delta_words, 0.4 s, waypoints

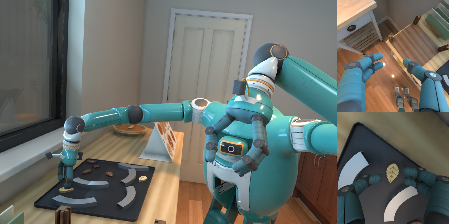R -353 464 840, -12 99 -5, -54 -2 84, 41, tips 0 -30 129, 12 29 131, -12 29 131. L 123 151 416, -38 84 -39, -70 1 71, 44, tips 0 31 146, 12 -30 146, -12 -30 146. Base. Camera 496, 2 17 99, 99 -10 0

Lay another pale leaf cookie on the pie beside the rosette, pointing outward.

R right 1 down 30 cw 8 open 1t500500501i500500500m500500500 L right 0 open 1t500500500i500500500m500500500
